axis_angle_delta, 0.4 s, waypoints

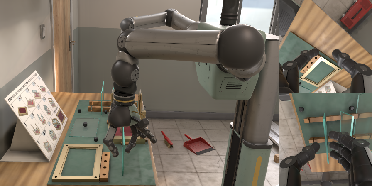R 438 -440 181, -1 0 -100, 100 -2 -1, 19, tips 0 -21 145, 23 15 147, 0 16 146, -23 15 147. L 457 384 219, 0 -1 -100, 82 57 0, 26, tips 0 23 145, 23 -102 129, 0 -21 146, -23 -99 132. Base. Camera 476 1161 656, -7 -95 -32, -100 6 5

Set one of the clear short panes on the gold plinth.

right position: 0.0 0.0 0.0; rotation: 0.01 -0.93 0.37 0.1; gripper: 1.3; thumb: 0.0 0.5 -0.1; index: 0.0 -0.2 -0.1; middle: 0.0 -0.2 0.0; ring: 0.0 -0.2 -0.1
left rotation: -0.99 -0.11 -0.03 0.1; thumb: 0.0 0.0 0.0; index: 0.0 0.0 0.0; middle: 0.0 -0.1 0.0; ring: 0.0 -0.4 -0.4
base: 0.0 0.0 0.0
